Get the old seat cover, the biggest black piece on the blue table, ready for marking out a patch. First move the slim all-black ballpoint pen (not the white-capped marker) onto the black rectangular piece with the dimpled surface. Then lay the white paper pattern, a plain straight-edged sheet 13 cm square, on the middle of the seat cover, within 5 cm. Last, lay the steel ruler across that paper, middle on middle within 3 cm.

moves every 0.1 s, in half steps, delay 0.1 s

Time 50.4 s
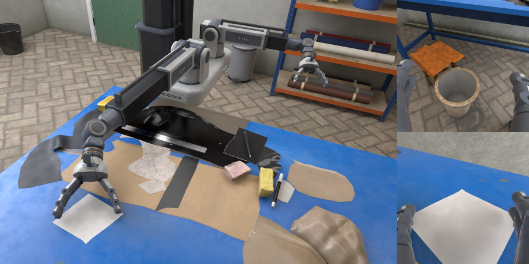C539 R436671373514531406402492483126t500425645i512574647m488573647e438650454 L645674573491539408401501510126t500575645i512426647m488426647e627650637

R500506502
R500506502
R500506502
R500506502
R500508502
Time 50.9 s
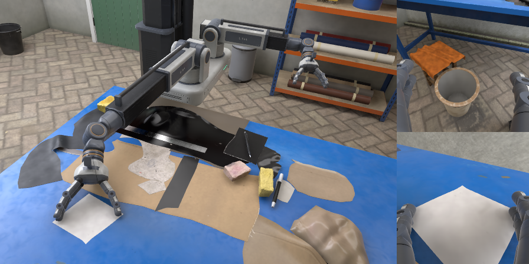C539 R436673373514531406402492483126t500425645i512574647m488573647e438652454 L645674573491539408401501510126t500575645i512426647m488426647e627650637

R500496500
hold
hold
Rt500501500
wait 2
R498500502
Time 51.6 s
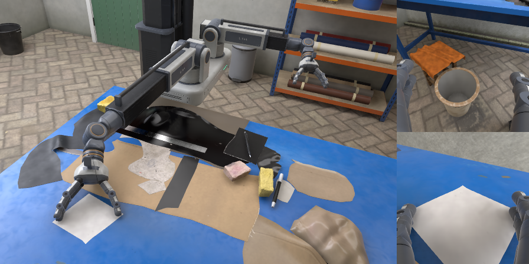C539 R436673373514531406402492483126t500426645i512574647m488573647e438652453 L645674573491539408401501510126t500575645i512426647m488426647e627650637

R498502502
R500504502
R500506500
R500508500
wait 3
R500508500t500507500i500493500m500493500
R500510500t500512500i500488500m500488500
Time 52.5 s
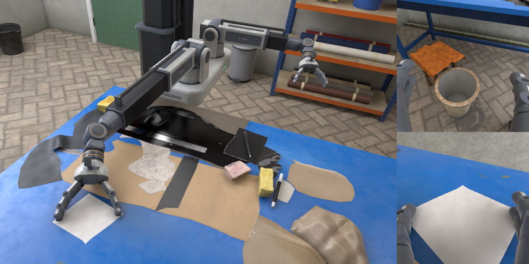C539 R436673373514531406402492483126t500426645i512574647m488573647e438653454 L645675573491539408401501510126t500575645i512426647m488426647e627650637

R500510500500498502500t500513500i500489499m500487500
Rt500511501i500490500m500486501
R500510500501500504500t500509501i500496500m500492501
R500510500501500504500i500496500m500492501
R498510500501498504500t500502502i500496501m500494502
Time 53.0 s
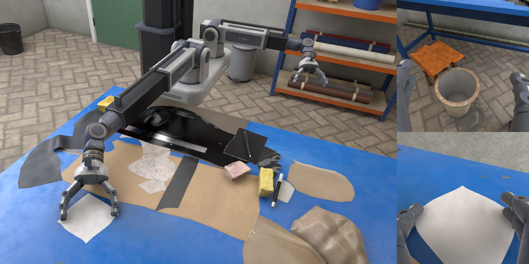C539 R436673373514531406402491483106t500437645i512558647m488562646e438653454 L645674573491539408401501510126t500575645i512426647m488426647e627650637

R496510501501498506500t500514503i500486501m500485502
R498510500t500527501i500478500m500476501
Rt500530500i500479499m500476500
Rt500521497i500486498m500483498
Rt500506498i500494499
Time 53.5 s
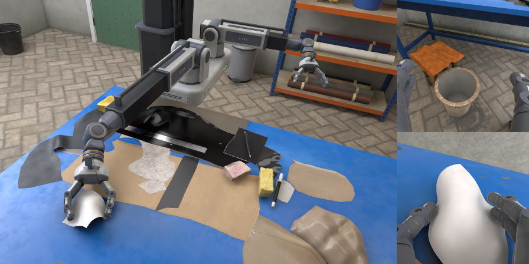C539 R436673374514531406402489482065t500460647i512538647m488545648e438653454 L645674573491539408401501510126t500575645i512426647m488426647e627650637

Rt500498499m500490499
Rt500504499i500492499m500484499
R504508499t500502499i500494499m500486499
Rt500504499i500494499m500486499
R504510499502498500500t500505499i500495499m500485498
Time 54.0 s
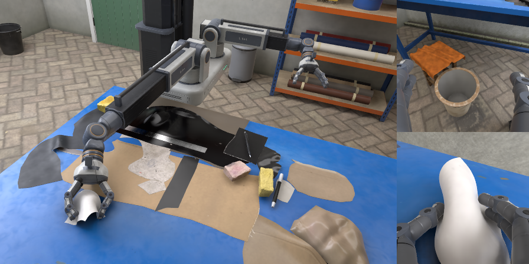C539 R435673373513531406403487482047t500468645i512527646m488538647e438653454 L645674573491539408401501510126t500575645i512426647m488426647e627650637

R504510499500498500500i500495500
R506508501500498500500t500504499i500496500m500486498
R506508501502498500500t500504500i500496500m500487499
R504508499502498502500m500487499
R504508499502498502500t500504500i500497500
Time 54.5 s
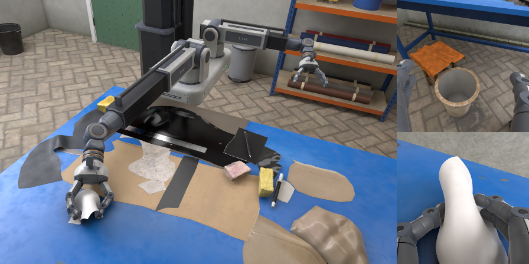C539 R436673374513530406403484481035t500473644i512521645m488531646e438653454 L645674573491539408401501510126t500575645i512426647m488426647e627650637

R504506499500498502500t500504499i500496500m500488498
R506506499501496504500i500496500m500488498
R504504499501496504500t500503500i500496500m500488498
R504502501500498502500t500503500
Rt500503500i500497500m500490499
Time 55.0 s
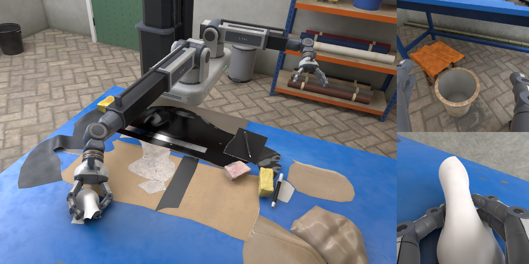C539 R436673373513531406404480480025t500478643i512516645m488524646e438653454 L645674573491539408401501510126t500575645i512426647m488426647e627650637

R504500499t500503499i500497499m500491498
R502498500502498500500t500503499i500497499m500492498
R502496500t500503500i500497500m500492499
Rm500494499
R500496502t500503500i500498500m500495499
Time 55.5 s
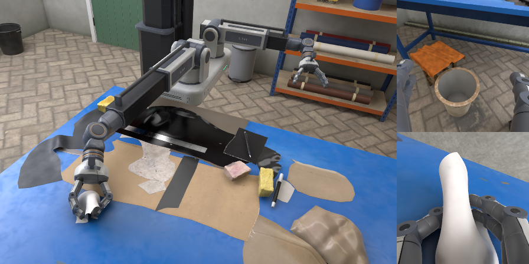C539 R436673373514531406405479479014t500482643i512512644m488516645e438652454 L645674573491539408401501510126t500575645i512426647m488426647e627650637

R500496502t500503500i500497500m500495499
Rt500502500
Rt500499501i500500501m500499501
hold
R500494500i500500501m500499501 L500496502
R500482500e502486500 L500484502e500486500
R500466502i500499500e502470500 L500466502e500468500
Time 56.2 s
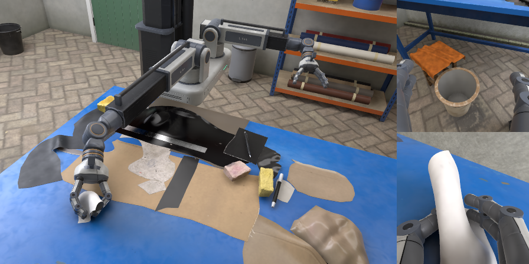C539 R436673373514531406405479479010t500484644i512510646m488512646e438652454 L645674573491539408401501510126t500575645i512426647m488426647e627650637

R500454502t500501500m500498499e502458502 L500454502e500458500
R500454502e500460500 L500456502e500458500
R500464500e500468500 L500468500e500468500
R500480502t500501500i500498500m500499500e500482502 L500482500e500482500
Rt500502500i500498499m500498500
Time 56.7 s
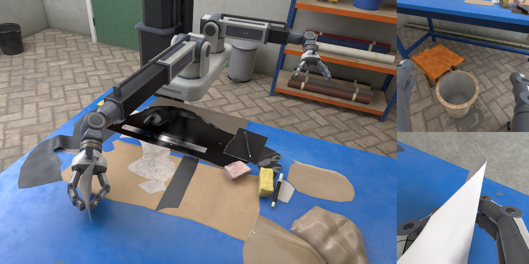C539 R436663373514531406404479479008t500485644i512509646m488510645e438642454 L645665573491539408401501510126t500575645i512426647m488426647e627640637

Rt500502502i500497501m500498502
Ri500497501m500498501 L500498502
R500494500t500503501i500497501m500496501
Rt500505500i500495500m500495500
Rt500506500i500495500m500495500
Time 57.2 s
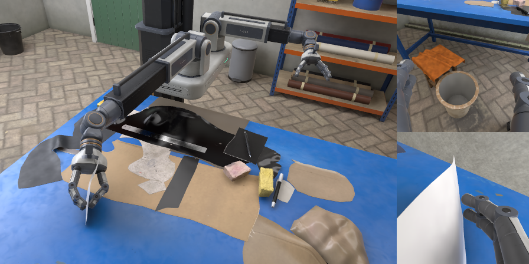C539 R436663373514531406404479479002t500487646i512506647m488507647e438642454 L645664573491539408401501510126t500575645i512426647m488426647e627640637

Rt500505500i500495500m500494500
Rt500506499m500495499
Rt500504498i500496498m500496498
Rt500509497i500493497m500493497
Rt500512495i500491496m500491496
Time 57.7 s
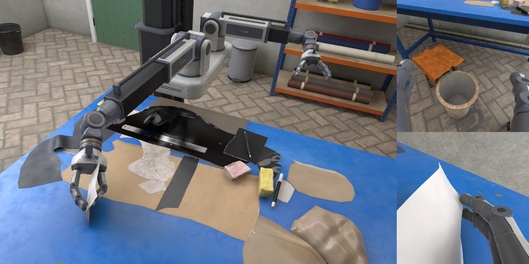C539 R436663373514531406404479479000t500490647i512503648m488504648e438642453 L645664573491539408401501510126t500575645i512426647m488426647e627640637

Rt500512495i500491496m500490496
hold
Rt500513494i500490495m500489495
R500494502t500515493i500489495m500488494
R500492502t500515492i500488494
R500486502
R501480504m500487494
